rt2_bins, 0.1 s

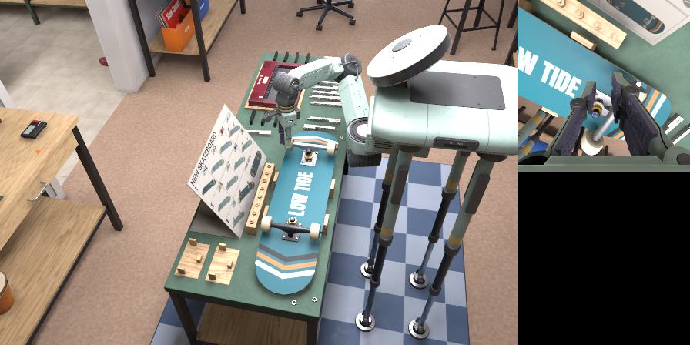R 511 -14 175, 0 8 -100, 49 -87 -7, 22. Base. Camera 241 1228 1346, 21 -66 -72, -97 -23 -7

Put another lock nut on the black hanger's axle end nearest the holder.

0 125 135 125 128 127 141 209 128 128 128
